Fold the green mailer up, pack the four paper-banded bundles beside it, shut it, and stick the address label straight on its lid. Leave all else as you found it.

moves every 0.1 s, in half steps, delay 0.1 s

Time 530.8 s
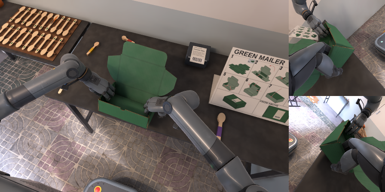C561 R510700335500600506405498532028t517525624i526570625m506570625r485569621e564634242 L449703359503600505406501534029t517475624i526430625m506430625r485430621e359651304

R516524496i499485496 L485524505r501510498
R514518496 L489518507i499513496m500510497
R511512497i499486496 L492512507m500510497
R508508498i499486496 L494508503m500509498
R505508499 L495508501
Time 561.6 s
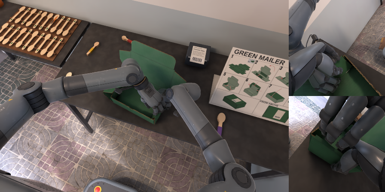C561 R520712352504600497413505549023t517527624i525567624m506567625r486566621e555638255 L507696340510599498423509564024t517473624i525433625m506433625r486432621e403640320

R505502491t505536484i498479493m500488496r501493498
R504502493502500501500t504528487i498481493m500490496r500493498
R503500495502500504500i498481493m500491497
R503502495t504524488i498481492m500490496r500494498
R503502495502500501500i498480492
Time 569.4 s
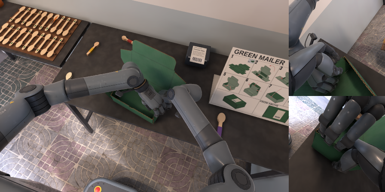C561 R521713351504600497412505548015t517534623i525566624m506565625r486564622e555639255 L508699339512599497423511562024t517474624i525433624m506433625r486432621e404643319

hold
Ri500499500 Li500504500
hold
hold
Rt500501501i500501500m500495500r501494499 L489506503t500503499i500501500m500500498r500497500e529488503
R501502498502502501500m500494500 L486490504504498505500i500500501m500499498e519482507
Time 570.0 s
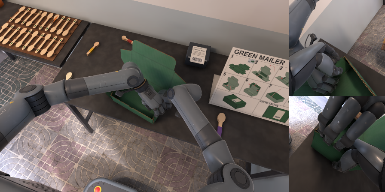C561 R520714351504600497412505548015t517534623i525565624m506565625r486564622e555639255 L508699339512599497423511562024t517474624i525433625m506433624r486432621e404643319

Rt500502501m500497500r501494500 L473476510502490504500t500503500i500498500m500498499e498482508
R503500495502500501500t500503500m500501499r500495500 L452466516501482505500m500497502
Rt500507498i500496499m500497499r500499500 L427468523499474506500i500498500
R501500494501500503500t502520492i499488497m500492497 L412474528497468505500i500498500
Rt504532484i499482494m500489496 L410480531496464507500i500498500
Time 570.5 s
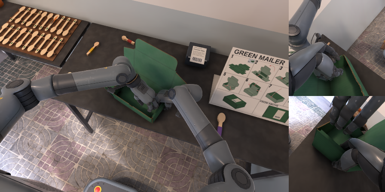C561 R521714352503600498412504548012t517535624i525565624m506561624r487557622e555639254 L498693344508600498415508552029t517477624i525432625m506430624r485430621e392639321

R502500497502502501500t505531483i499483493m500489495r500497499 L414482529493464508500
R502500497503502502500t505531483i499483493m500488495r501493497 L422488527490466506500e458486497
R503500495t505530484r501492497 L427494523485468505500
R503500495502500501500 L430496522484468504500
L431498520484468504500
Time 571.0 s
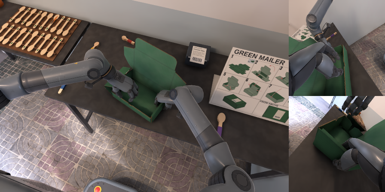C561 R521714351501600500412501548003t517540622i525561623m506559624r487556621e556640253 L473688353504599490402505518031t517477624i526430625m506430625r485430621e367635318

R496500495500496500500 L432498521484468504500
R491498495500494500500i499483493r500495498 L431496523484468504500
R489498496500492500500 L430496522484468504500
R489500496500492500500r500497499 L428496521485468505500
R489500496500492500500 L430496522485466505500e489486498
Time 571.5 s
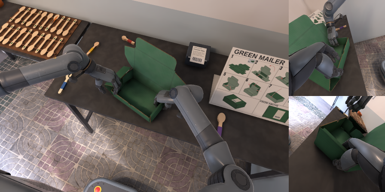C561 R520714351500600499410500543003t517540622i525561623m506558624r487555621e555640255 L455687359505597476401502487031t517477624i526430625m506430625r485430621e354631312

R489498496502492501500 L432498521484466504500
R490498497503492499500 L440498523483470502500
R491500495501492498500 L451500525480472498500
R491500495500492500500 L468502528479472492500
R489500496500492500500 L482504531478474490500
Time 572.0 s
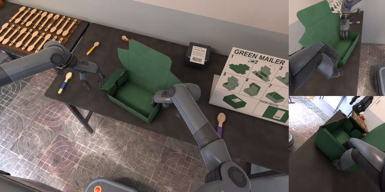C561 R517714351500600500407500537003t517540622i525561623m506558624r487556621e554641256 L440686365511593464408496461031t517477624i526430625m506430625r485430621e347628308

R489500496500492500500 L491506532477476487500
R491500495500492500500 L492506530476476486500
R496500495 L492506530476476486500
R498498496 L489506531478474485500
L487504530478474485500
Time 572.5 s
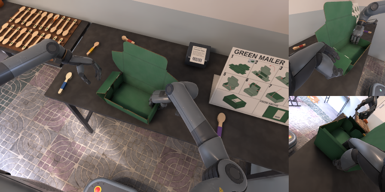C561 R514714351499600500405500531003t517540622i525561623m506558624r487556621e552641258 L438687374531580449419494442031t517477624i526430625m506430625r485430621e350632309

L488506528477476487500
R499500497 L490506529477476487500
L491506527477474487500
R500500496 L494506527478474485500
L499506522479476484500
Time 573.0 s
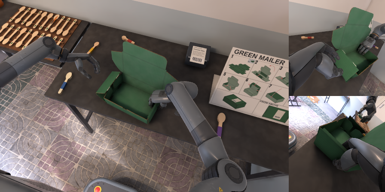C561 R514714351499600500405500531003t517540622i525561623m506558624r487556621e552641258 L436688383553563443434489426031t517477624i526430625m506430625r485430621e354636310

Rt504529484i499482493m500488494r500497499 L506510517483476481500
L514512515485474478500
R503500495 L520512514485474478500
L520512514485474478500e555524518
L518512513485474478500
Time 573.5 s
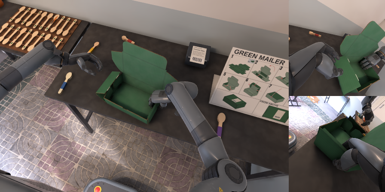C561 R514714351499600500405500531003t517540622i525561623m506558624r487556621e552641258 L440691390577539450451485414031t517477624i526430625m506430625r485430621e359644309

L516510509486476480500
L510506503491486488500
hold
L498496496501498498500
L498496496
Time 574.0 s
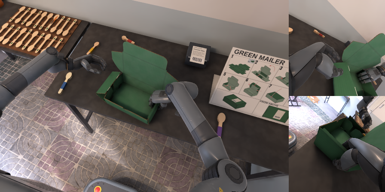C561 R514714351499600500405499531003t517540622i525561623m506558624r487556621e552641258 L444693393587525458461482410031t517477624i526430625m506430625r485430621e360648308

hold
Rt503529485
R499498495
R500496493
hold
R500498496
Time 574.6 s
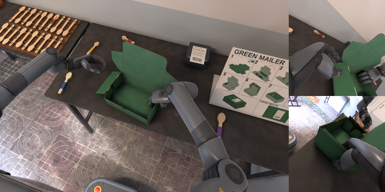C561 R514714351499600500405500531003t517540622i525561624m506558624r487556621e552641257 L444693393587525458461483409031t517477624i526430625m506430625r485430621e360648308

hold
hold
L518488513500484500500
L540480530500470500500
L550478538502466501500
L552478534502466501500
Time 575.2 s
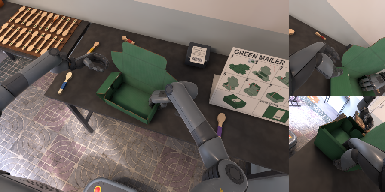C561 R514713351500600500405500531003t517540622i525561624m506558624r487556621e552641257 L448691396591525467471482406031t517477624i526430625m506430625r485430621e360647308

L552480514500474500500
L551482492500484500500e537482533
L545486478e536484530
L536490474e535494523
R499500497 L513494473e525504512
